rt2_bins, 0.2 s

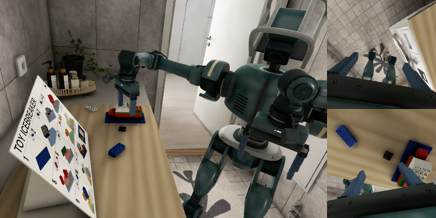R 333 -468 137, -1 -1 -100, -29 -96 1, 82. L 438 79 223, 0 0 -100, 0 -100 0, 110. Base. Camera 957 57 562, -78 -43 -45, -53 84 12

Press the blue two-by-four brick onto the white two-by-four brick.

0 154 141 122 129 129 72 65 128 128 128 128 128 128 0 128 128 128
